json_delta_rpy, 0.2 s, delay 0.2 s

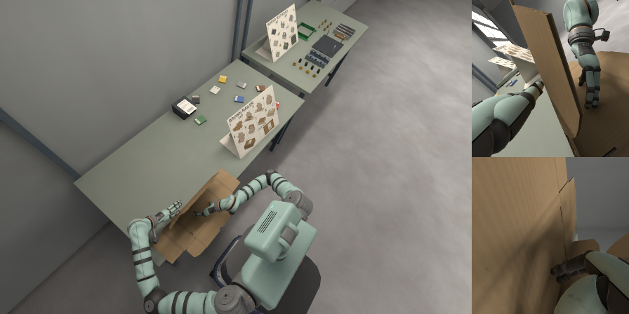R 456 -25 792, 64 -10 -76, 20 98 4, 81, tips 12 -11 103, 18 90 104, 3 89 105. L 533 132 869, -11 -22 -97, -6 98 -21, 24, tips 44 -88 62, 22 -121 81, 4 -129 86. Base. Camera 203 233 2045, 22 -44 -87, -78 -61 11

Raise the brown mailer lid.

{"right": {"grip": 0.92}, "left": {"position": {"x": -22.7, "y": -1.2, "z": -14.2}, "rotation": {"roll": -0.5, "pitch": 3.9, "yaw": -1.8}, "grip": 0.31, "thumb": {"thumb_x": 1.2, "thumb_y": 0.1, "thumb_z": 0.1}}}
